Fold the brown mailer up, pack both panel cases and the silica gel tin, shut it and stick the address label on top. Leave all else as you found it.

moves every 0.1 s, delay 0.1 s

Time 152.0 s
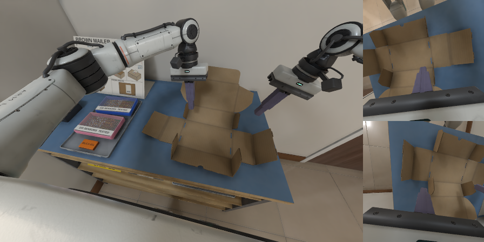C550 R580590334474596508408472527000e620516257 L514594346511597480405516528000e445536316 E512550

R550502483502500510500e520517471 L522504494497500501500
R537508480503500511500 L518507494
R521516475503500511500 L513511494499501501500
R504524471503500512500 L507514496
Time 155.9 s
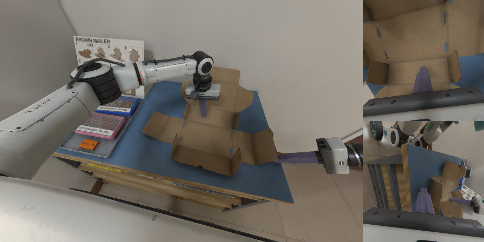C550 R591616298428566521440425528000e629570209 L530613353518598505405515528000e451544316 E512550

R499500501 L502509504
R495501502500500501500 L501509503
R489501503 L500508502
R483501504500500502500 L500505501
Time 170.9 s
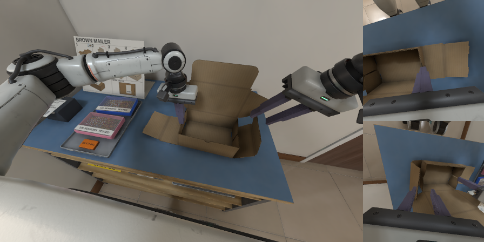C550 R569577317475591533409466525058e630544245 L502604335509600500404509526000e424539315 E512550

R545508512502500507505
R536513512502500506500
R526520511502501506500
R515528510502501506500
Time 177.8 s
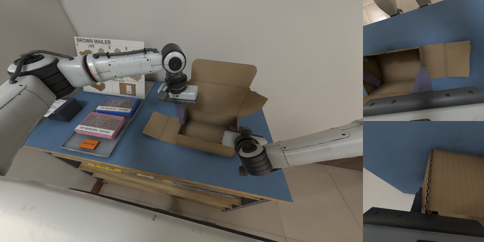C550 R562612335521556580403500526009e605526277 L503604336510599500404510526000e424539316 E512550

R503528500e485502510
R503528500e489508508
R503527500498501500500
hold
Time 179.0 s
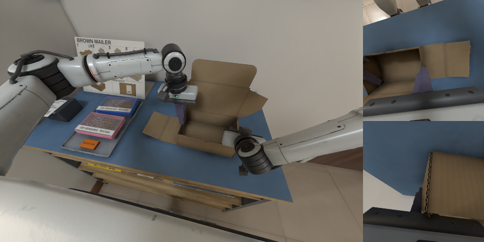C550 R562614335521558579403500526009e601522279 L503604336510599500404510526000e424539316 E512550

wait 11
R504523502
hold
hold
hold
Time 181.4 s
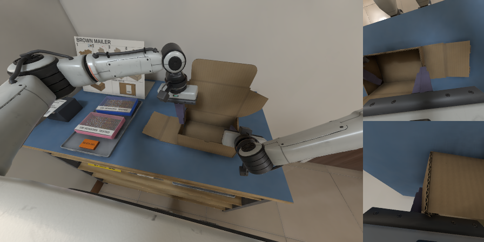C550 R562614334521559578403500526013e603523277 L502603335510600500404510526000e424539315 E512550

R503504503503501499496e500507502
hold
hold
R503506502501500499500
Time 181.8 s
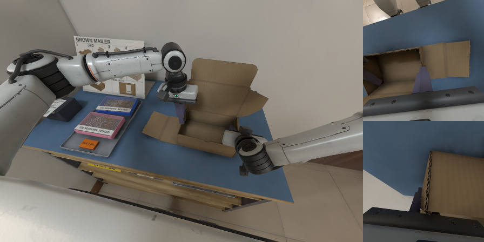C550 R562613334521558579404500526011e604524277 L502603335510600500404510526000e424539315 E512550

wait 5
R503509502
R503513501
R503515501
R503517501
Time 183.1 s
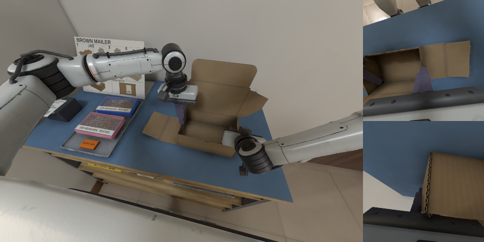C550 R562615335521560578403500526009e602523278 L503604335510600500404510526000e424539316 E512550

hold
hold
hold
hold
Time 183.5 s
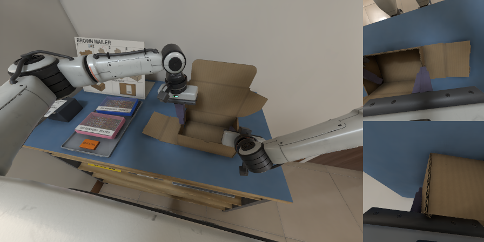C550 R562615334520561577403500526009e601522278 L503604335510599500404510526000e424539316 E512550

R504519503e490519509
R504520504e486518511
R504521504506501498500e484518513
R504522504e483519514
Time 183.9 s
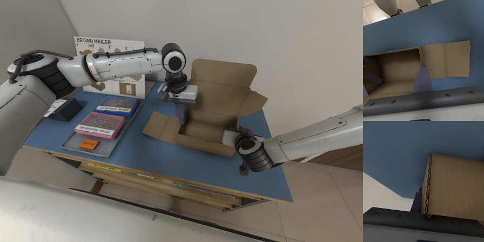C550 R562615334520561576403500526009e600520279 L503604336510599500404510526000e424539316 E512550

hold
hold
hold
R505522504
R506522503e491525511
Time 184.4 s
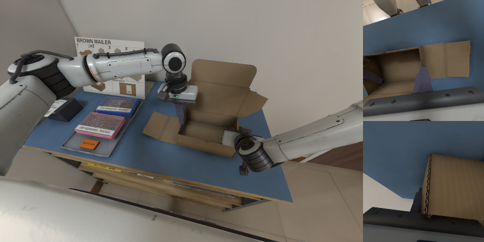C550 R562616334520562576403499526009e598518280 L503604336510599500404510526000e424539316 E512550

R507522503e491524511
R508522503
hold
hold
R508523503
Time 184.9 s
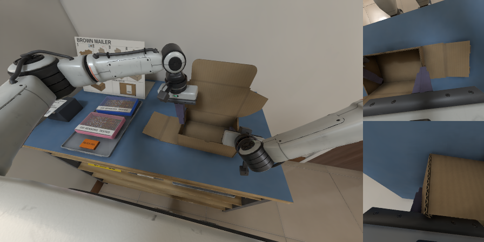C550 R562616334520562576403499526009e597517280 L503604336510599500404510526000e424539316 E512550

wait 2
L498507499
R509523503 L498499500
R509523503 L500490499
L501482501
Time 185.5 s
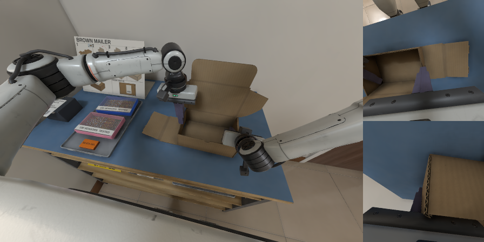C550 R562616334519563576403499526009e598517279 L502603335509600499404509526000e424539315 E512550

R509523503508502496500 L502480503
L501482503
L502490503
hold
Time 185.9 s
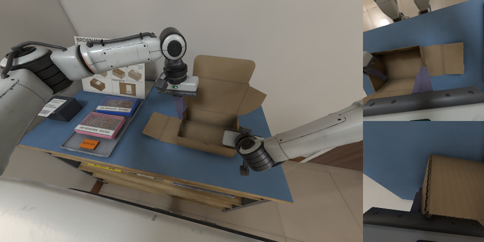C550 R562616334519563575403499526009e597516279 L502594335509600498404509526000e424535315 E512550

L501502502
L501502502
hold
hold
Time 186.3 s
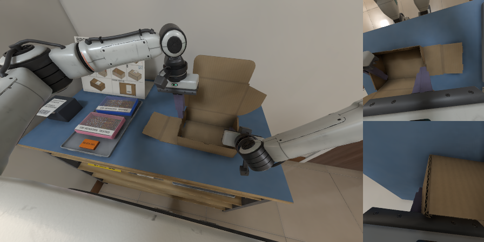C550 R562616334519563575403499526009e597517279 L502593335509600498404509526000e425535316 E512550

L502503503
L503504504
L502504504
L501503504
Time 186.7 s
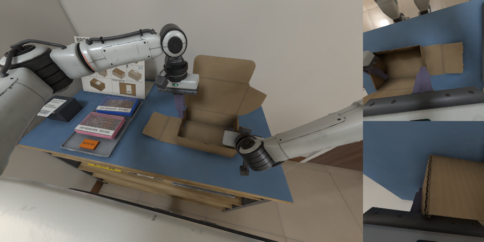C550 R562616334519564575403499526009e597517279 L502594335509600498404509526000e425535316 E512550

Le500497500
hold
hold
hold
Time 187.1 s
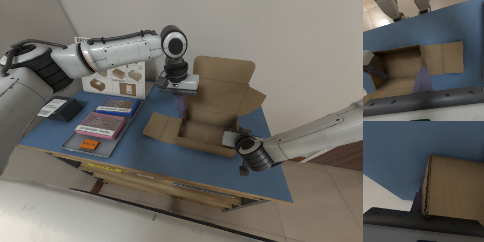C550 R562617334519564575403499526009e597517280 L502595335509600498404509526000e425535316 E512550

hold
hold
hold
hold
hold
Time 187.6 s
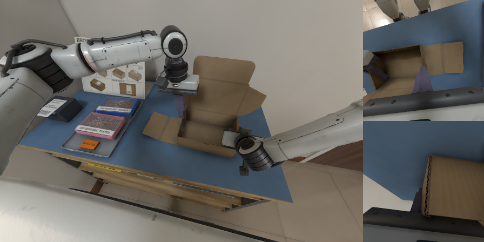C550 R562617334519564575403499526009e597517279 L502595335509600498404509526000e425535316 E512550

hold
hold
hold
hold
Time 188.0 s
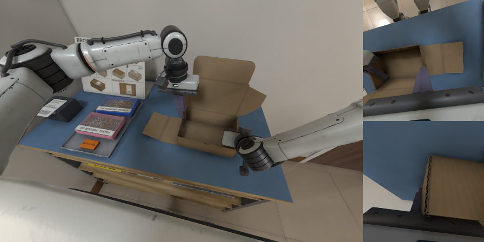C550 R562617334519564574403499526009e597517279 L502595335509600498404509526000e425535316 E512550

hold
hold
hold
hold
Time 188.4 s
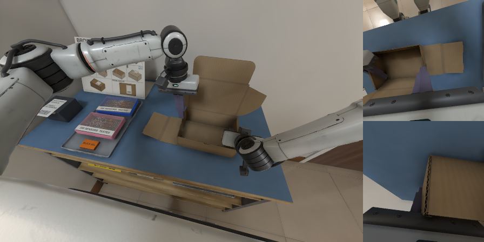C550 R562617334519564574403499526009e597517279 L502595335509600498404509526000e425535316 E512550

hold
hold
L524498499501500500500
L546495496503499499500
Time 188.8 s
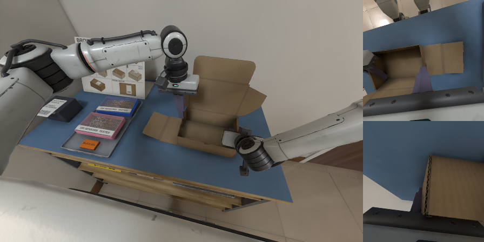C550 R562617334519564574403499526009e598517279 L503594335509600498404509526000e425535316 E512550

R510521504 L553496496504499499500
L551498497504499499500e543492501
L550501498504499500500
L550502499504500500500
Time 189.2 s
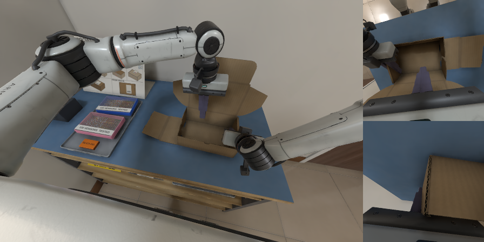C550 R562616333519564574403499526009e598516279 L529591332509599505404508525000e449530317 E512550

L549504499504500499500
L548505499504500499500
L548505499503500499500
L546506499503500499500
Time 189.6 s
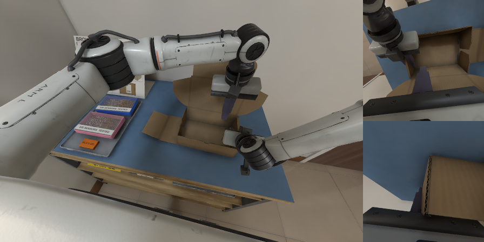C550 R562616333519564574403499526009e598516279 L550592331510599510404507526000e470531312 E512550

L536509500503500499500e531501486
L523513501e520501490
L511515503501500499500e509504496
L504515503e502507500
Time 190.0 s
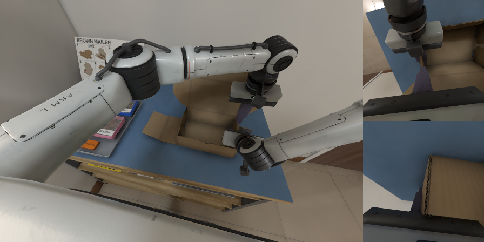C550 R562616333519564574403499526009e598516279 L560596330510599514404506526000e480532307 E512550

L502511502e499505501
R509521505 L501509502e500503501
L501507502e500503501
L501509502
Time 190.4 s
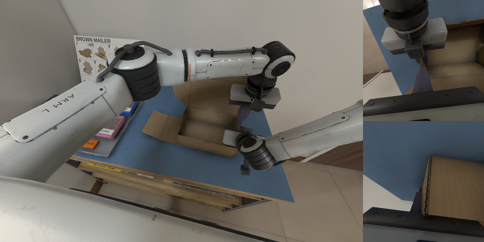C550 R562616334519564574403499526009e598516279 L561599331511598514404507526000e480533307 E512550

hold
L501509502
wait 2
R509520505510502495497 L501510502
R508519505
R508518505 L501511502
R507517505e496534511
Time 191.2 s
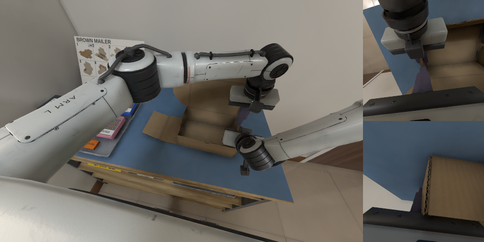C550 R562616334519564574403499526009e598516279 L561599331511598514404507526000e480534308 E512550

R507516505e500537509 L501512502
R507514505e497534509
R507513505e493530510 L501513502
R506512505
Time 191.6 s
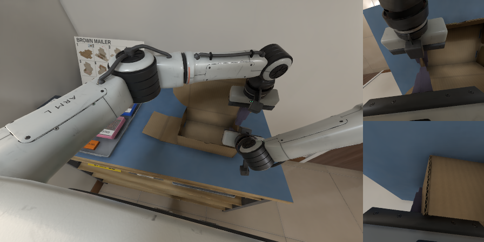C550 R562616334519564574403499526009e600519278 L560599330511598514404507526000e480534308 E512550

hold
hold
R506512505510502496504 L501507502
L501500502
R505510504508502496500e496525508 L501493502
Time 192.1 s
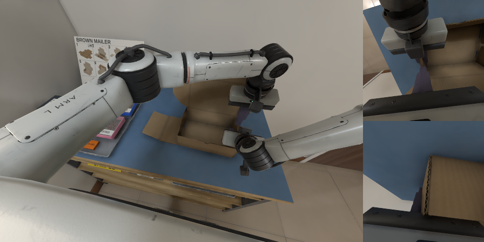C550 R562616333519564574403499526009e600519278 L560599330511599513404507526000e479534307 E512550

R503508504506502497500e499522506 L501487502
R503506503504502498500e499520504 L501485501
R501504503503502498500e501516503 L500486501
Re499513504 L500492501
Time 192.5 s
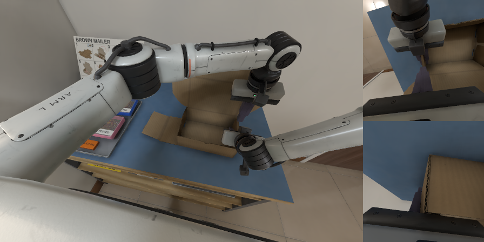C550 R561616333520565573404500526013e602521277 L560592330511598514404507526000e479530306 E512550

R501504502
hold
L500502500
hold
L496501501
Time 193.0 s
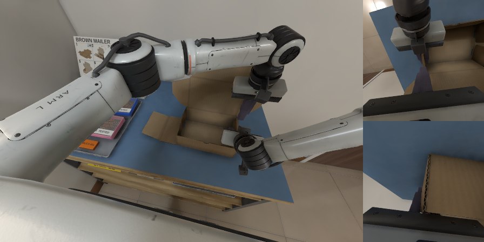C550 R561616333521564574404500527013e602522277 L560592330511598514404507526000e479530306 E512550

L478500502499500503500
L458498504499500505500
L450497505498500504500
L450499506497500503500
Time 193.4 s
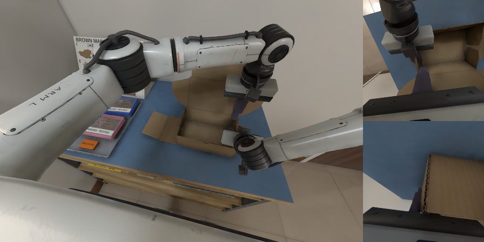C550 R561616333521564574404500527013e602522277 L551591331507599513403503526000e472529310 E512550

L451501508497500501500e453499512
L452501509497500498500
L452501509496500497500
L453502510495501497500
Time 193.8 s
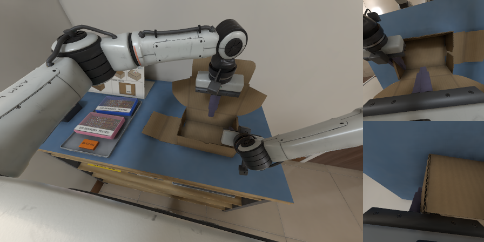C550 R561616333521564574404500527013e602522277 L526590334508599509404505526000e444530317 E512550

L453503511496501497500
L453503511496500497500
L454504512496500497500e454504491
L455506514497500497500
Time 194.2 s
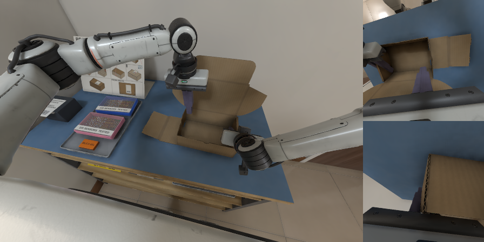C550 R561616333521564574404500527013e602522277 L507591338513599504404511526000e427533315 E512550

L456507516498500497500
L457510518499500496500
L458512520499500496500
L458513521499500496500
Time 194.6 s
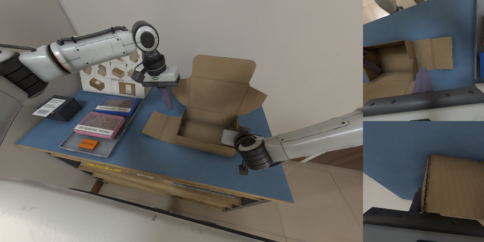C550 R561615333521564574404500527013e602522277 L485594347520598501405519526000e405537308 E512550

L458513521499499495500e473506484
L460513521499499495500
L465516519499500496500
L472519517500500496500
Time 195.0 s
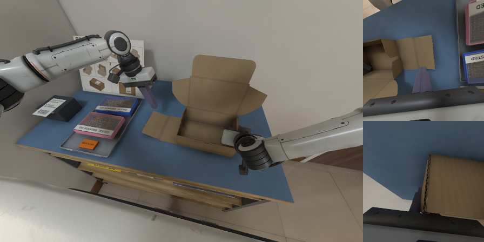C550 R561615333521564574404500527013e602522277 L467600356527596499407527525000e396541302 E512550

L481525513500500497500
L490530510499500497500
L498534507499500497500
L503534505500500498500
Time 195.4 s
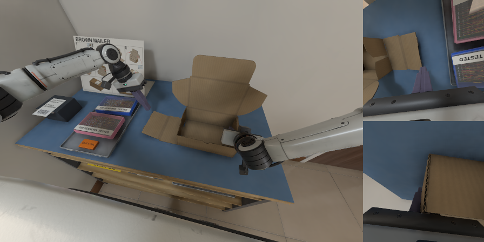C550 R561615333521564574404500527013e602522277 L460612361533594498409532525000e395547301 E512550

L503521503500499499500
hold
hold
hold
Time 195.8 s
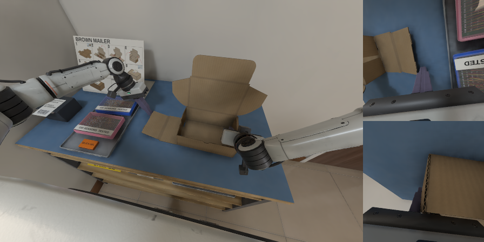C550 R561615333521564574404500527013e602522277 L461619362535594498409534524000e396549301 E512550

hold
L499500500
L498499499
hold
hold
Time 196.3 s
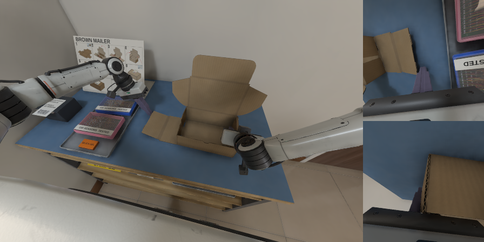C550 R561615333521564574404500527013e602522277 L460618361534594498409534524000e395549300 E512550

hold
L507498498e501496501
L513495496
L515489496500500499500
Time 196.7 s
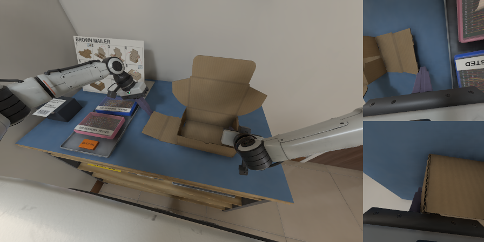C550 R561616333521564574404500527013e602522277 L462618361534594499409533524000e396548301 E512550

L517485496500500497500
L524486494500500492500
L530491491499500488500
L528496492498499487500
